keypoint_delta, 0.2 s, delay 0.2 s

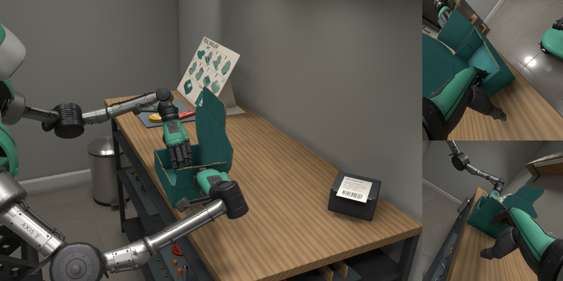R -16 596 931, -14 86 50, -24 -52 82, 81, tips 15 0 124, 21 95 127, 4 99 125, -13 99 122, -28 99 105. L -116 652 1245, 7 99 10, -30 -7 95, 95, tips 15 7 124, 21 -101 126, 4 -105 125, -12 -102 122, -28 -101 104. Base. Camera 1452, 0 42 91, 100 -1 0

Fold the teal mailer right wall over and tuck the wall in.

R492496536478465571500482498t500522500i500485499m500480500r500481500l500487504 L502514497494494512495504504t500501500i501500500m501497502r500500500l500499500 B500500500
